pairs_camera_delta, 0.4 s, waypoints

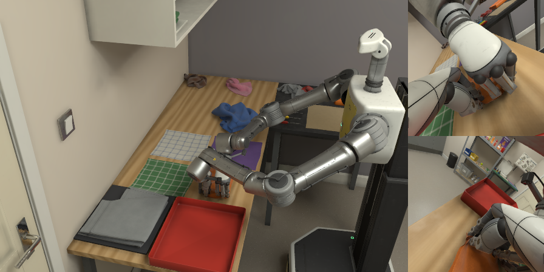R 91 256 1817, -1 86 51, -15 50 -85, 0, tips 17 40 134, 27 53 135, 9 53 136, -12 52 131. L 10 249 1828, 1 84 54, -15 54 -83, 0, tips 17 -41 134, 27 -53 136, 5 -54 135, -11 -51 131. Base. Camera 1195, 0 -85 -53

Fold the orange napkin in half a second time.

R: position x=+0 y=+2 z=+3 rotation rx=-0.1 ry=+0.1 rz=-0.1 thumb thumb_x=+3 thumb_y=+25 thumb_z=-10 index index_x=-5 index_y=-12 index_z=-6 middle middle_x=-2 middle_y=-7 middle_z=-4 ring ring_x=+0 ring_y=+2 ring_z=+0 | L: position x=+1 y=+3 z=+4 rotation rx=-0.1 ry=+0.0 rz=+0.1 thumb thumb_x=+2 thumb_y=-24 thumb_z=-11 index index_x=-6 index_y=+14 index_z=-6 middle middle_x=+0 middle_y=+4 middle_z=-3 ring ring_x=+0 ring_y=-3 ring_z=+1 | base forward=+0 left=+0 turn_left=+0.0
